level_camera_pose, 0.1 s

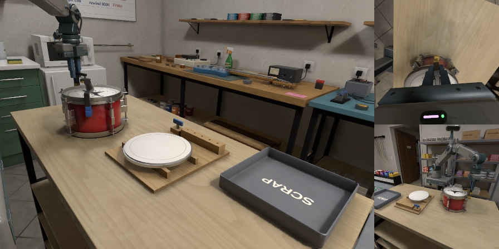R -445 187 950, 1 100 1, 45 -1 89, 15. Base. Camera 381, 2 37 93, 100 -6 0
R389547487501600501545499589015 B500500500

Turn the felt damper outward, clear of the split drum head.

R389546487500600500500500600000
